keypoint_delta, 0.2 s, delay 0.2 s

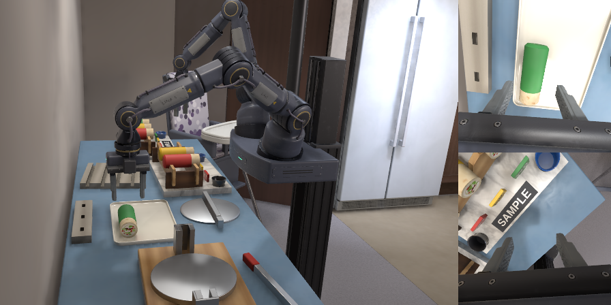R -192 419 1976, 0 100 0, 45 0 89, 65. L -251 485 1156, 0 100 1, 94 -1 33, 65. Base. Camera 590, 2 29 96, 100 -6 0

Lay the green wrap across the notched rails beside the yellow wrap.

R500500500 L500526496499501494497500503 B500500500
